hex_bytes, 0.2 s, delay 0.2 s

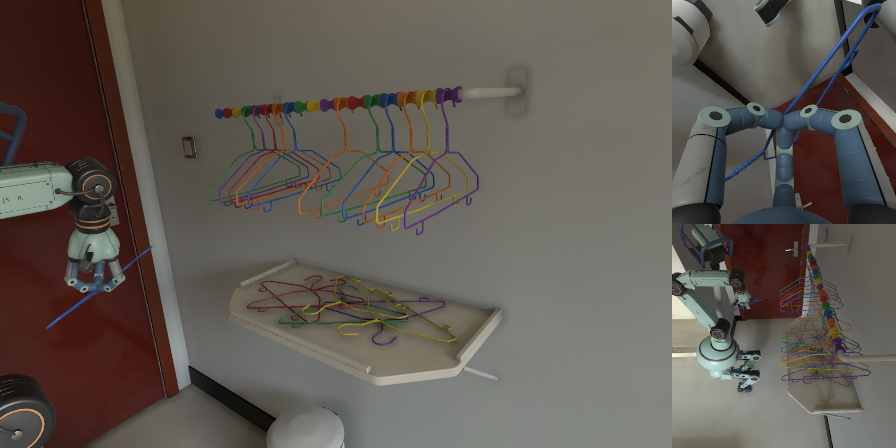R -538 337 812, -25 95 16, -95 -28 16, 0, tips 0 -9 132, 4 5 133, -6 4 133. Base. Camera 490, -2 27 96, 100 7 0

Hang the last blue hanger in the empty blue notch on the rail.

800800800800800800ECE8008008008008008008008008007F585F800
